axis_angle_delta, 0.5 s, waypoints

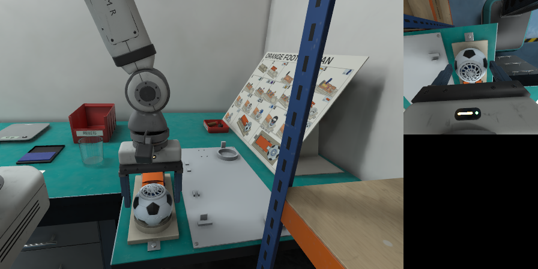R 59 -352 66, 0 -1 -100, -1 100 -1, 89. Base. Camera -334 -360 359, 91 -20 -36, -20 -98 5

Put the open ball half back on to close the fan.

position: 0.0 0.9 8.6
base: 0.0 0.0 0.0
